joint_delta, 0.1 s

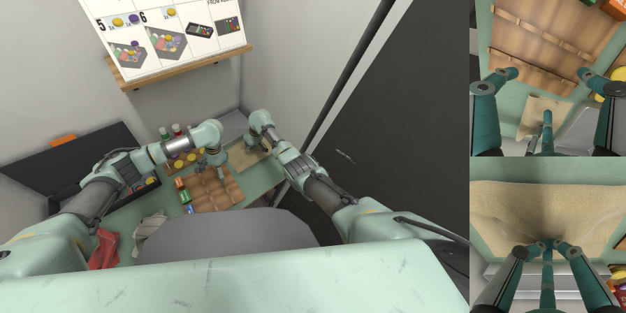R joints 46 5 -29 50 54 -96 -43, 631 -131 838, 16 9 -98, -1 100 9, 0, tips 0 -4 148, 5 4 149, -10 5 149. L joints 56 16 -75 91 96 -115 6, 472 41 904, 0 0 -100, 20 98 0, 104, tips 0 60 147, 52 -30 147, -52 -30 147. Torso joints 508. Base. Head -5 55. Camera 99 -6 1532, 57 -5 -82, -9 -100 0

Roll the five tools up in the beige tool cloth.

R505494493470479558481535t500525483i468481473m532482475 L500500500500500500500501t500500500i500500500m500500500 B500500500
